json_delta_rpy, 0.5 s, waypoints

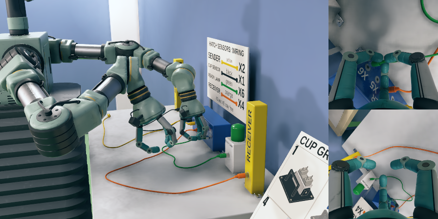R 435 -413 141, 39 -20 -90, -40 84 -35, 34, tips 0 -25 133, 21 12 132, -21 12 133. L 614 -128 43, 16 -24 -96, -98 4 -17, 5, tips 0 11 132, 10 -3 132, -10 -2 132. Base. Camera 242 -1378 530, 19 94 -27, 98 -20 -3

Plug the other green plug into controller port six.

{"right": {"position": {"x": 1.6, "y": 0.5, "z": -0.4}, "thumb": {"thumb_x": 0.0, "thumb_y": 0.1, "thumb_z": 0.0}, "index": {"index_x": 0.0, "index_y": 0.1, "index_z": -0.1}, "middle": {"middle_x": -0.1, "middle_y": 0.1, "middle_z": -0.1}}, "left": {"position": {"x": -2.0, "y": 0.4, "z": 0.0}, "grip": 0.03, "thumb": {"thumb_x": 0.0, "thumb_y": 0.0, "thumb_z": 1.0}, "index": {"index_x": -1.0, "index_y": -2.0, "index_z": 0.1}, "middle": {"middle_x": 2.0, "middle_y": -3.1, "middle_z": 0.1}}, "base": {"forward": -0.6, "left": 0.1, "turn_left": 0.0}}
